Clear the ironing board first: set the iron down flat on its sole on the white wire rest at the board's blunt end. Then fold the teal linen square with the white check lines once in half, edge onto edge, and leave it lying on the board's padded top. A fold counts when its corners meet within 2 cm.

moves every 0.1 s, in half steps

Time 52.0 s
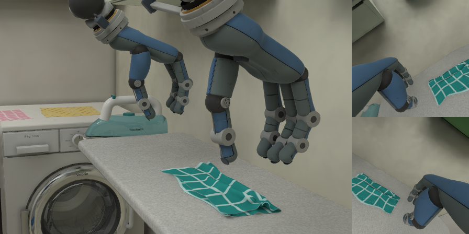C510 R529540412500600501591499541049t527538698i537612700m507612700r478612693e435393364 L490539504515599506410517460048t526463698i537389700m507388700r478387694e375400510

L489494508
L494498503502500501500
hold
hold
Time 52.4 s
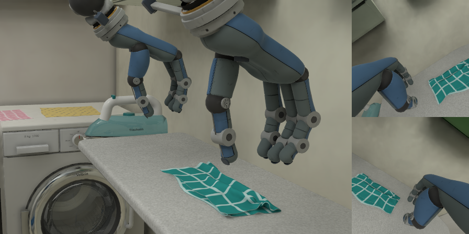C510 R529540412500600501591499541049t527538698i537612700m507612700r478612693e435393364 L489537505514599506410515460048t526463698i537389700m507388700r478387694e374399510

hold
L497502501
hold
L497504501
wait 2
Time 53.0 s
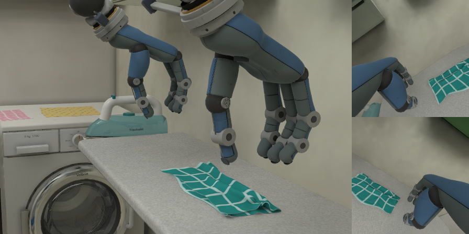C510 R529540412500600501591499541049t527538698i537612700m507612700r478612693e435393364 L489538505514599506410515460048t526463698i537389700m507388700r478387694e375399510

hold
hold
L517512494499500502500t500498500m500501500r500501500
L537524486497500505500t500495499i500503499m500502499e535536478
L565538477495500509500t500498500i500501500m500501500e555560471
